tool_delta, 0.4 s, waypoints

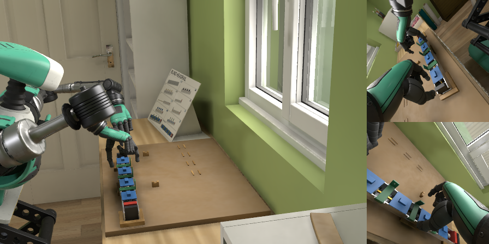R -222 569 1412, 14 98 -12, 97 -11 19, 49, tips 15 3 124, 15 91 126, 6 44 74, -10 40 66, -21 39 59. L -260 565 1610, 14 99 -1, -20 4 98, 16, tips 14 -25 125, 15 -68 126, 6 -43 74, -10 -40 66, -21 -39 60. Base. Camera 686, -1 30 96, 100 4 0

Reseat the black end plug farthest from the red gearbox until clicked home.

R493505452500500500505t500496500i500503500m500500499r500500499l500500500 L494498451500500500512t500508500i500492500m500500500r500500500l500500500 B500500500
